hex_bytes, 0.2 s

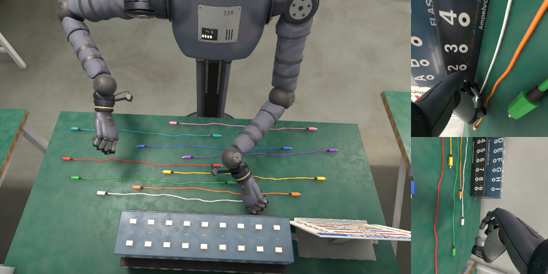R -352 826 408, -55 72 -42, 61 0 -79, 9, tips 17 29 106, 18 64 107, 6 43 74, -10 40 66, -21 39 60. L 223 959 258, 69 72 -4, 5 1 100, 4, tips 17 -33 106, 18 -62 108, 6 -44 74, -10 -40 66, -21 -39 59. Base. Camera 1760, 2 87 49, 100 -2 0

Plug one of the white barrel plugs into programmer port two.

800800800800800800E6A80080080080080080080080080080080080080080080080980980B800800800FE18008008008038117FB800800800800800800800800800800800800
